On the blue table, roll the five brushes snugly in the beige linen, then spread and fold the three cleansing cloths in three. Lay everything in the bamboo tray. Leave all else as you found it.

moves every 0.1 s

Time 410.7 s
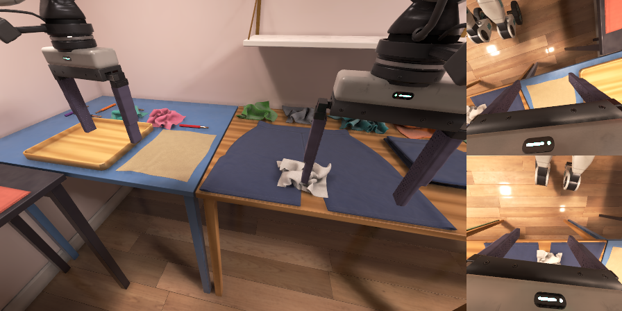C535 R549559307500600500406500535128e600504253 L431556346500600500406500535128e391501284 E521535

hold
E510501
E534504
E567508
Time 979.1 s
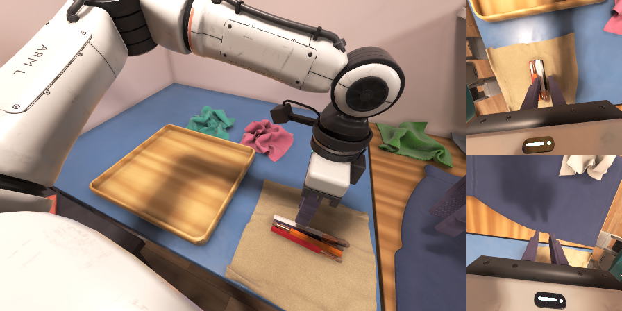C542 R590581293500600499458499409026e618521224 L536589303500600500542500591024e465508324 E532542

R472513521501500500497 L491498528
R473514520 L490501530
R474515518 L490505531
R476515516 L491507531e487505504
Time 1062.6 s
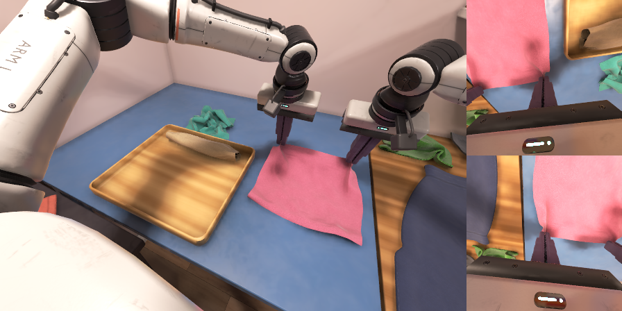C542 R578589342515594531409500542003e597523252 L537590362513595527409500542003e457507326 E532542

R507517514 L507517514
R506515512502500499500 L506515512e509509502
R505513510 L505513510501500500500e508507501
R504510508 L503510508e505506501
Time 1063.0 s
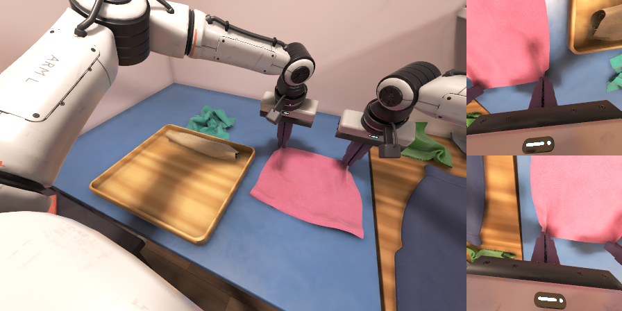C542 R581597348516593533409500542003e594527254 L539597367513595528409500542003e462512327 E532542

R502507506 L502507506e503505501
R502504504501500500500 L501505504e503503500
L501503502
hold
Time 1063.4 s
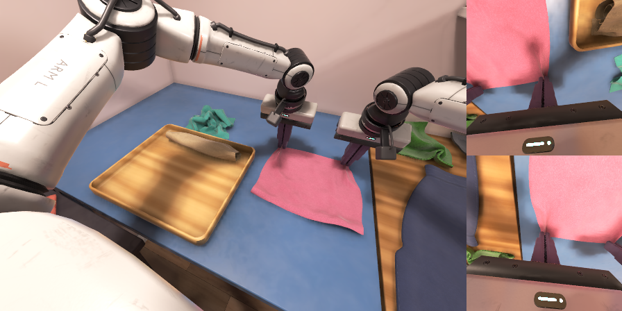C542 R582598350515593534409500542003e593528255 L540599369513595528409500542003e463513327 E532542

hold
R500500500
L500499500
R499496499 L499495499
R498491497 L498490497
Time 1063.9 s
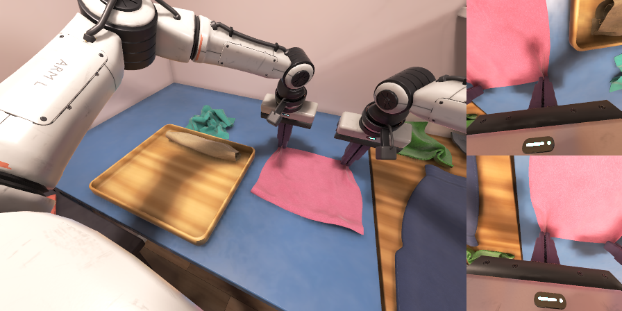C542 R582598349515593534409500542003e594528255 L540598369513595528409500542003e463513327 E532542

R498483494 L497484494
R497477491 L496478491500500500500
R495471489 L495470489
R494465488499500500500 L494465488500500500500e489480493
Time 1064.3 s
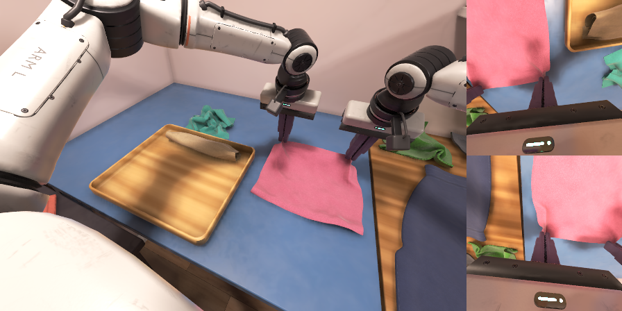C542 R580588346516593534409500542003e596522252 L538588365513595528409500542003e459508326 E532542

R494462487 L494462487e489478491
R494461486499500500500 L493461486500500500500e489480491
R494461487 L493461487e489482491
R494460487499500500500 L494460487501500500500e491483490
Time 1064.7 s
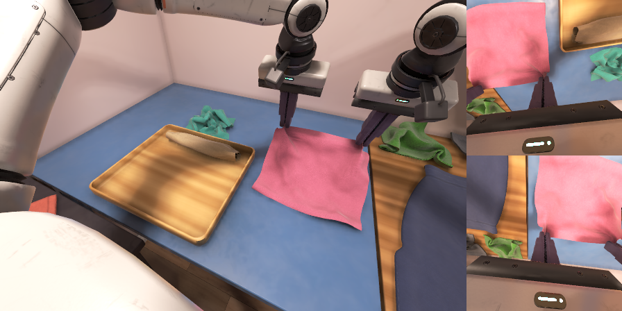C542 R577571340515593534409500542003e596513248 L536571360514595529409501542003e454499322 E532542

R494460487 L494460487e492484490
R495460487499500500500 L494460488e494484490
R495460488 L495460489e496485489
R495460489 L495460489e497486489
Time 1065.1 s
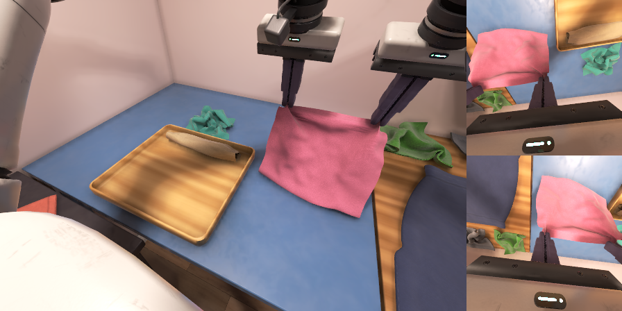C542 R575553334515593533409500542003e595505245 L533553354514594530409501542003e450492317 E532542

R494460487499500500500 L494460487e497486489
R493462485 L492462485e497486488
R491466481498500501500 L491466481499500501500e495487488
R489470477497500501500 L489470477e493488488
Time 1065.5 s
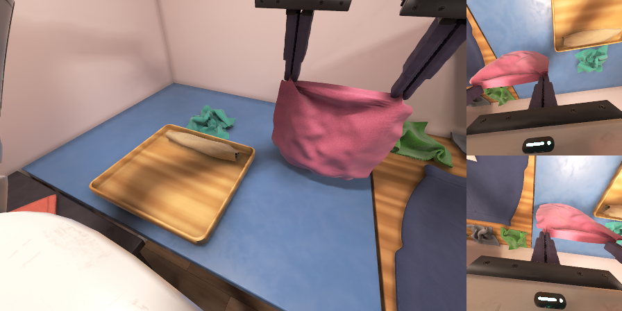C542 R572536327514594531409500542003e592497242 L530536347514595529409500542003e448486312 E532542

R487477472497500501500 L487477472499500501500e489489489
R485485468497500501500 L485484467498500501500e486491490
R484492465497500501500 L483492465498500501500e484492491
R483498462497500501500 L482498463498500501500e482494491
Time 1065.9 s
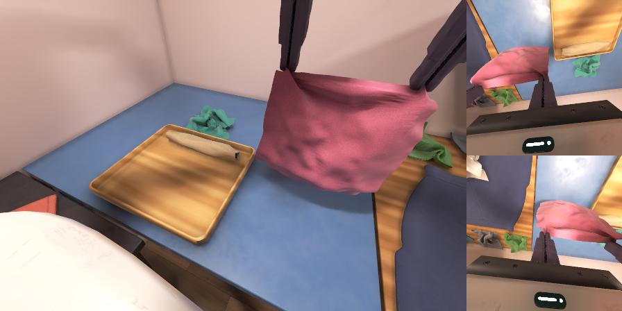C542 R565529314513595528409500542003e593492236 L523528333513595528409500542003e442482307 E532542

R482500461497500502500e510493481 L482500461497500501500e483495492
R482501461 L482501461497500502500e484495492
R483502463497500501500 L483502464e486496492
R485502467 L484502468498500501500e487497492
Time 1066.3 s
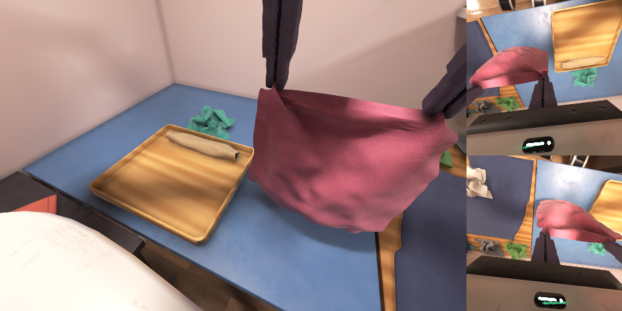C542 R557529297512596526409500542003e597489227 L516529316512596525409500542003e434479303 E532542

R488502475498500501500 L488501475498500501500e491498495
R492501483 L492501483e496501500
R496501491 L496501491499500501500e499502502
hold
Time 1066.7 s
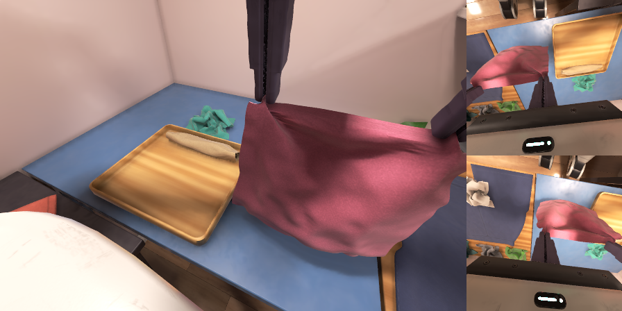C542 R554529288511596524409500542003e599488224 L512529308511596524409500542003e431479302 E532542

R501501500499500500500
hold
R500500500
hold
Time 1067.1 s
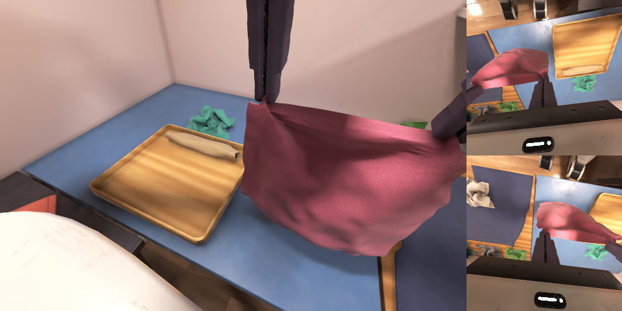C542 R554529288511597523409500542003e598488224 L512529308511597523409500542003e432479302 E532542

hold
hold
hold
hold
